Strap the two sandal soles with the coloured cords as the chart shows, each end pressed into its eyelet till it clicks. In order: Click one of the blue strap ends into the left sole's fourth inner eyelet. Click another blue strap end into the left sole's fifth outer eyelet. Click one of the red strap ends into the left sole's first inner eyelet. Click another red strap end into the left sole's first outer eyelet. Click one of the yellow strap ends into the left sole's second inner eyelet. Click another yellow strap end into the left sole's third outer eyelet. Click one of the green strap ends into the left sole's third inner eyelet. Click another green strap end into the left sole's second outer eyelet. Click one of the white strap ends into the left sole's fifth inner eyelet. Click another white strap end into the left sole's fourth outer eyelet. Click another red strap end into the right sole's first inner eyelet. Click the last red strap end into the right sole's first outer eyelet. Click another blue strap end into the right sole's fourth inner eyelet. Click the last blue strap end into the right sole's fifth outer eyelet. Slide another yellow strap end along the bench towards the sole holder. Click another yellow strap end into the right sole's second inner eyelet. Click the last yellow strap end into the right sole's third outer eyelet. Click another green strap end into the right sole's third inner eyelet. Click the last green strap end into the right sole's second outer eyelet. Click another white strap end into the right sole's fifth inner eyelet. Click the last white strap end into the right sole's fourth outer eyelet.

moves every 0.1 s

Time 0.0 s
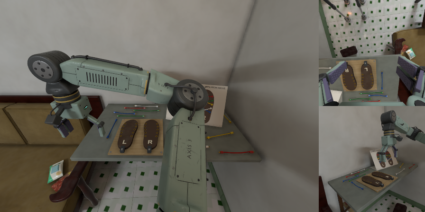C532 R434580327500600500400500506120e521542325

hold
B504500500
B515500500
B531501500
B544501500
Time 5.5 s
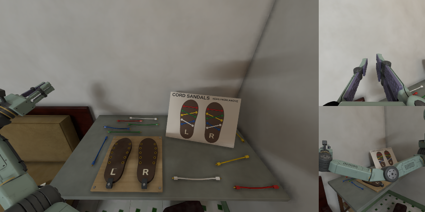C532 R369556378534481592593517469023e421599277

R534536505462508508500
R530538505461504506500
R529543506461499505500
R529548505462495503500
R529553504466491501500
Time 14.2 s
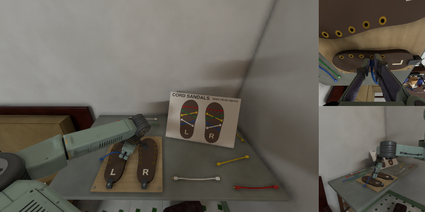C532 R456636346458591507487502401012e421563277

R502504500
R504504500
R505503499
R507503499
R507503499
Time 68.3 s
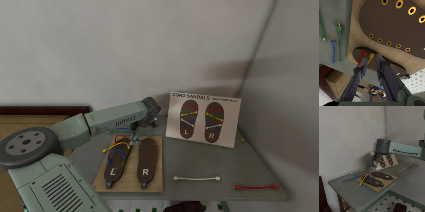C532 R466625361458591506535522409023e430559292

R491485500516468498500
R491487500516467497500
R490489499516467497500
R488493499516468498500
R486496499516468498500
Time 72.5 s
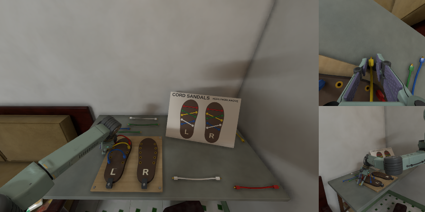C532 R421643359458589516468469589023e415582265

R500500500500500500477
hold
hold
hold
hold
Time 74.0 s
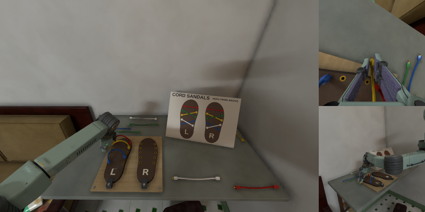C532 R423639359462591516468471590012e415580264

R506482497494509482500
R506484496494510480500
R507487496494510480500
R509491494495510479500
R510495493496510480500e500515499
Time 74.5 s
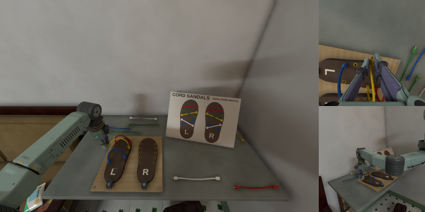C532 R427631357501600508479492597012e415582263

R511498493497510479500e501519503
R512501494497510480500
R511504496498508485500
R510506498499505490500
R507507500500502495500
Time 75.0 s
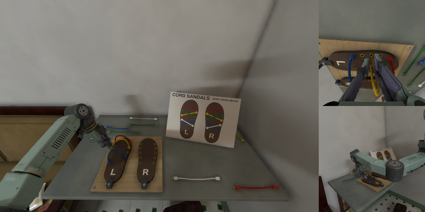C532 R433632354532595502493500600012e416590264

R504506500
R501504500
hold
hold
hold
R500501500499500500500
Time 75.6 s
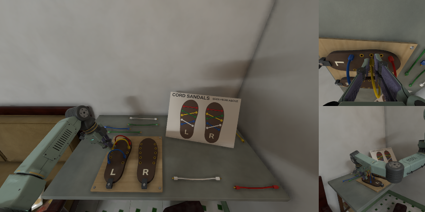C532 R434634354534594502494500600012e416592264

R501502500497500500500
R501504500
R500504500
R499504500
R500505500
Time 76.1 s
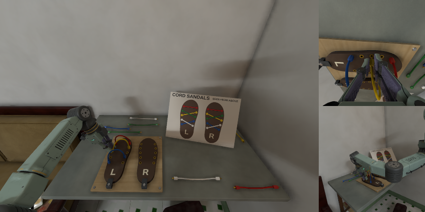C532 R434635354534594500494502600012e416592265

R499505500
R497504499
R495504499499500500500
R494504500
R493503500
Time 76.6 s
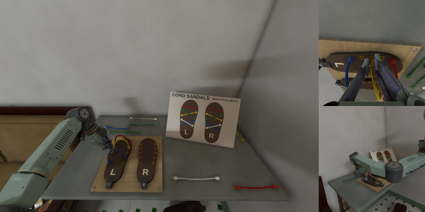C532 R433636354535594499494503600012e416592265

R493503500
R494503500
R495504500
R497505500
R498506500
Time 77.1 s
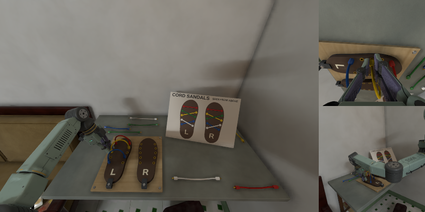C532 R432636354535594499494503600012e416592266

R498508500
R498508500
R498509500
R499510500
hold
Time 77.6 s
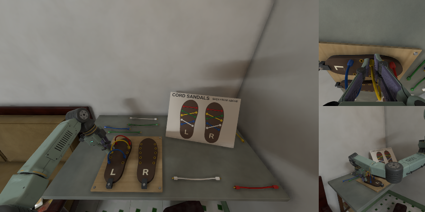C532 R431638354535594499494503600012e416593265

R499507500
hold
hold
R499504501
R500502501
R500500501
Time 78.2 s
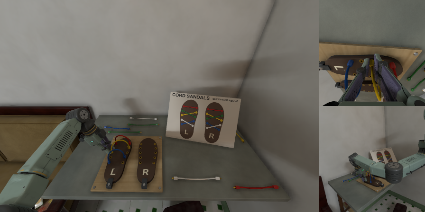C532 R432638354535594499494503600012e416593265

R500498501500500501510
R500498501500500501508
hold
hold
R499499500
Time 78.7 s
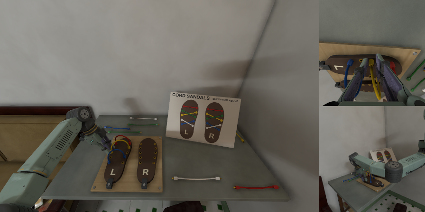C532 R432637354534594499494503600020e416592266

R497497500
R494493500
R490487502
R486482506501500501503
R488480516504499511500
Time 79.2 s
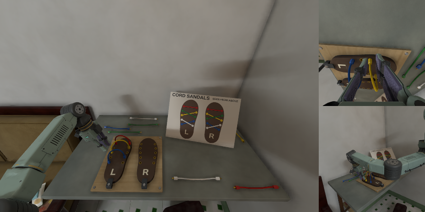C532 R426631356532595500494502600023e416588267

R493483526506498521500
R499488536508497529500
R502495544509496533500
R504500548511497534500e512479530
R504503547511497534500e516485535
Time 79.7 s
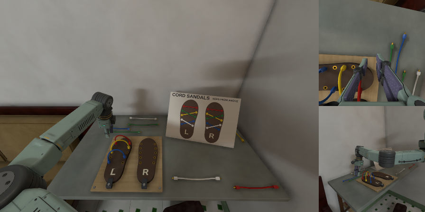C532 R426627375483598513492485599023e420575278

R505508545512497535500e519490538
R504513540512497532500
R502520531509499525500
R498523522506499517500
R497519512504500508500
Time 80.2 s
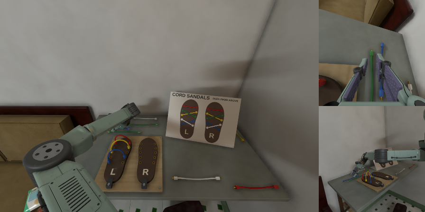C532 R426635395436573526500467594023e429574296

R497513505
hold
R500503500
hold
hold
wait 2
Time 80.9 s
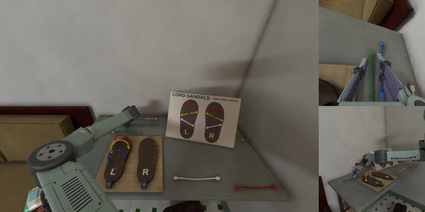C532 R426638395436572527501466594023e430576297

R493502501
R487505502500499501500
R481509503
R480512505
R484511504
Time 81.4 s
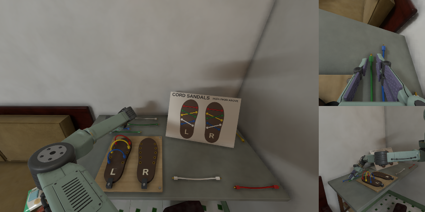C532 R418641397435572526500466594023e429579297

R491509503
R494506502
R497504502
hold
hold
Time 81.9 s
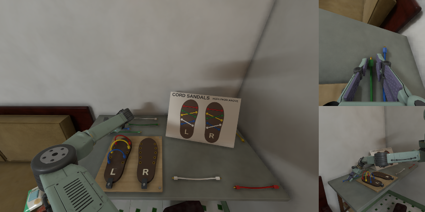C532 R415644398435572526500466594023e429581297

R500501500500500500477
hold
hold
hold
hold
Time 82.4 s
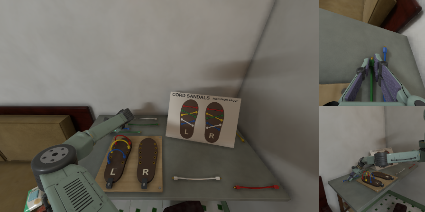C532 R415644398435572526500466594012e430581297

hold
hold
hold
hold
hold
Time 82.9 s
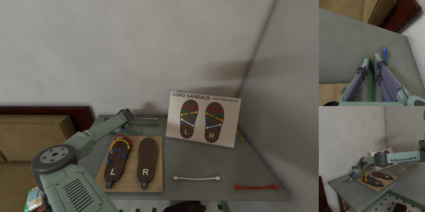C532 R415644398435572526500466594012e430581297

R500497500
R500493500
R501487498
R502482497498502500500
R503474496491509502500
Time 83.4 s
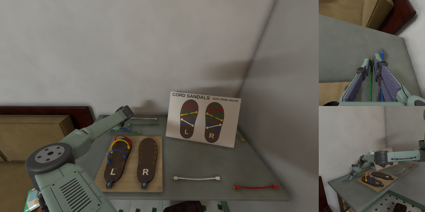C532 R416638397436572526503468595012e429578296

R504467494484516504500
R505459493480522505500
R507455492477525506500
R507453491477525506500
R508450490476526506500
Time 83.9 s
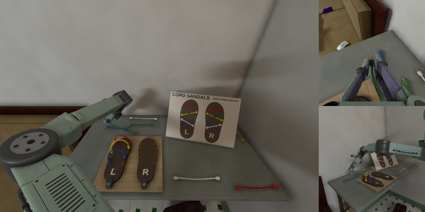C532 R419614392439576524546509588012e429560292

R508450489477527505500
R508451490478527505500e502480492
R507451490477527506500e502485493
R506453490478527505500e503487496
R507452489478528505500e504485495
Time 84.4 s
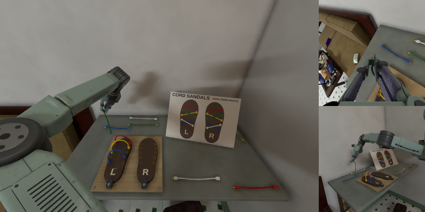C532 R424588387444580522579543543012e431548288

R507454487478528505500
R507461483479528505500
R506467477480528505500e498491488
R505474470479529504500e492498482
R504483465479529504500e491496477
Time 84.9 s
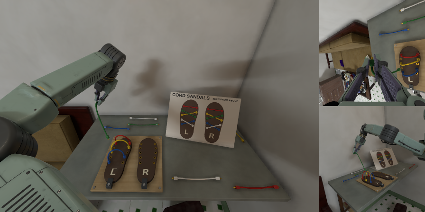C532 R427569374449584519581555479012e431541281

R504490460480529504500e487501473
R503497456481529504500e484509471
R501507457480530503500e484511469
R501515460480530503500
R502522466481529503500
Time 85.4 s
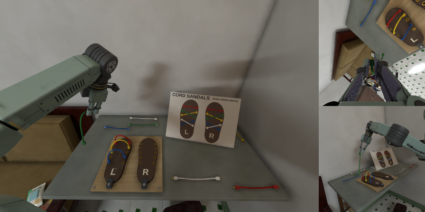C532 R429571352453586517548542423012e424544264

R502529471481529502500e491507472
R501537476481530502500
R501542481482531502500
R504543487483531501500
R508542492484530501500
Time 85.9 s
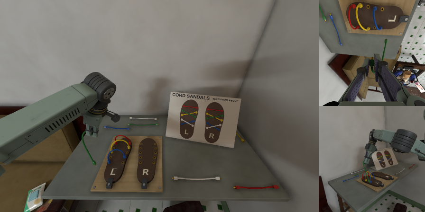C532 R430590342458589514499515401012e419551253

R514536498487525501500
R520532504490518501500
R524530510495510501500
R527529513
R529530516
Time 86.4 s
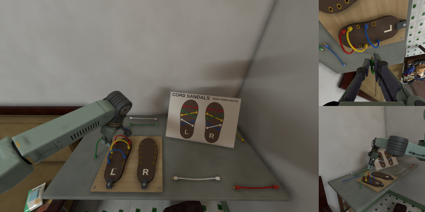C532 R443610346459591512471500404012e418557261

R529530518
R526531516
R522533512
R517531509e503518520
R513528506
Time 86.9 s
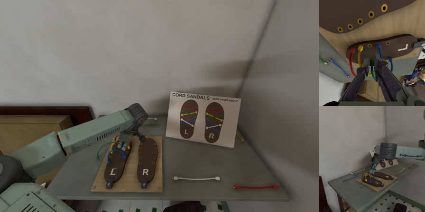C532 R455627353459591512471500404012e421564277

R508521504
R506515503
R504509501
R502505500
R501502500
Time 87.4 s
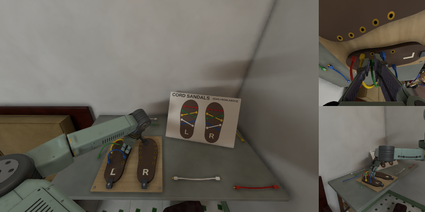C532 R457633354460591512471500404012e421568280

hold
hold
hold
hold
hold
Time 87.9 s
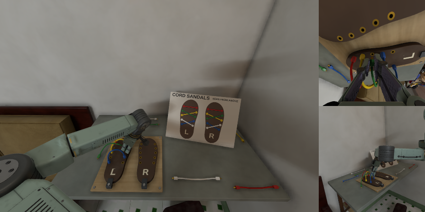C532 R457633354460591512471500404012e421568280

hold
R500501500
R500503499
R500505499501500499500
R500505500
R500504500
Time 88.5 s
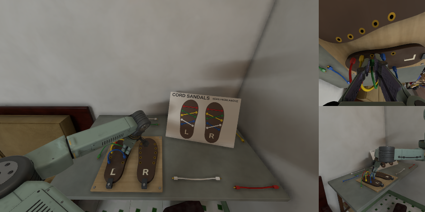C532 R457635354460591513471501404012e421569280

R500504500
R500504500
R502503500
R504503499
R505503498
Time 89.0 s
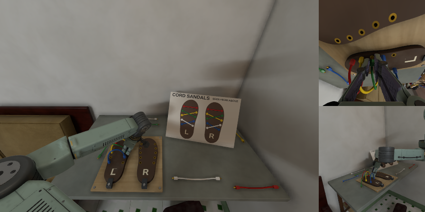C532 R458636354460590513472501404012e421570280

R506503498
R507503498
R507503498
R505504499
R503505499
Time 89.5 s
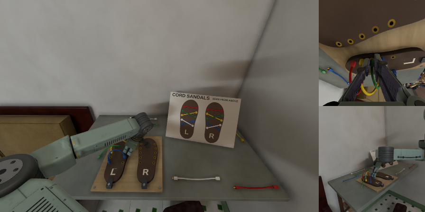C532 R459636353459590513472501404012e422570281

R502505500
R501506500
R501507500
R501508500
R501509500
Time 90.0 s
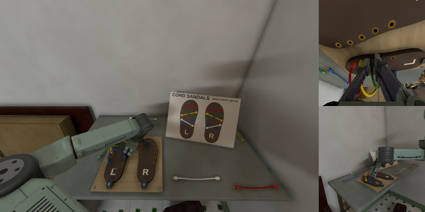C532 R459637353459590513472501404012e422570282

R501510500
hold
hold
hold
R500503501
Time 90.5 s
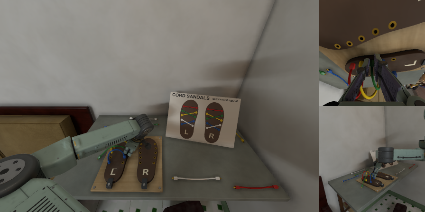C532 R460638353459590513472501404012e422570282

R500501501
R500499501
R499497501500500499510
R499497502501500500508
R500498501
